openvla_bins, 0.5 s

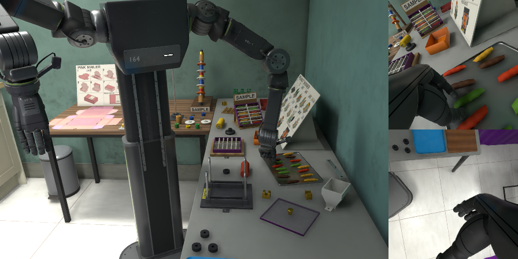R -360 4 768, -32 45 83, 41 86 -30, 81, tips 13 -10 103, 18 89 104, 3 90 105, -11 90 102, -24 88 86. L 350 140 1457, 31 87 39, 10 37 -92, 9, tips 13 -24 105, 13 -55 106, 5 -36 62, -8 -34 55, -18 -33 50. Base. Camera 716, -6 -93 -37

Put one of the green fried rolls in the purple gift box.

128 128 128 128 128 128 255 128 128 128 128 128 128 128 128 128 128 128 128 128 128 128 128 128 128 128 128 128 0 128 123 128 128 133 128 128 128 128 128 128 128 128 128 128 128 128 128
